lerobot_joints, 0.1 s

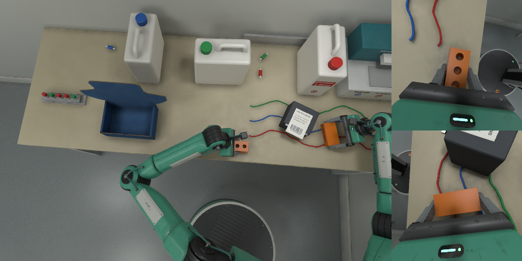R joints 75 11 -61 46 -89 99 -89, 732 -58 844, -28 42 -86, 84 54 0, 99. L joints 24 60 -19 123 -96 83 -25, 495 284 843, 20 -48 -86, -92 -39 1, 50. Torso joints 519. Base. Camera 296 360 1883, 17 11 -98, 46 -89 -2
{"right_j1.pos": 75.1, "right_j2.pos": 11.2, "right_j3.pos": -60.7, "right_j4.pos": 46.3, "right_j5.pos": -88.5, "right_j6.pos": 98.6, "right_j7.pos": -89.1, "right_grip.pos": 90, "left_j1.pos": 24.1, "left_j2.pos": 59.9, "left_j3.pos": -19.0, "left_j4.pos": 122.5, "left_j5.pos": -96.0, "left_j6.pos": 82.7, "left_j7.pos": -25.0, "left_grip.pos": 45, "t1.pos": 519.5, "forward.pos": 0.0, "left.pos": 0.0, "turn_left.pos": 0.0}

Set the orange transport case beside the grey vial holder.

{"right_j1.pos": 77.1, "right_j2.pos": 11.5, "right_j3.pos": -60.2, "right_j4.pos": 47.2, "right_j5.pos": -87.6, "right_j6.pos": 100.4, "right_j7.pos": -87.4, "right_grip.pos": 77, "left_j1.pos": 28.0, "left_j2.pos": 60.2, "left_j3.pos": -18.5, "left_j4.pos": 123.2, "left_j5.pos": -93.4, "left_j6.pos": 85.7, "left_j7.pos": -22.8, "left_grip.pos": 32, "t1.pos": 519.7, "forward.pos": 0.0, "left.pos": 0.0, "turn_left.pos": 0.0}
